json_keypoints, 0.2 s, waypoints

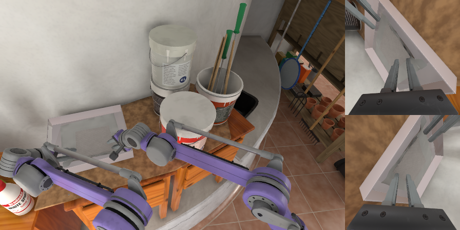R 500 445 1020, 42 52 -74, 48 57 67, 20. L 469 604 1018, 57 -35 -74, -64 38 -67, 20. Camera -32 292 1757, 67 -13 -73, -13 -99 6
{"right": {"points": [449.6, 382.7, 1109.1, 490.5, 433.6, 1006.5, 509.4, 456.4, 1033.1]}, "left": {"points": [400.7, 646.0, 1107.6, 456.5, 611.5, 1005.1, 481.8, 596.3, 1031.7]}}

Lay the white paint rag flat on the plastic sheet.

{"right": {"points": [439.7, 370.9, 1142.7, 481.4, 422.0, 1040.4, 500.2, 444.7, 1067.2]}, "left": {"points": [386.8, 654.1, 1140.8, 443.3, 619.1, 1039.0, 468.5, 604.0, 1065.9]}}
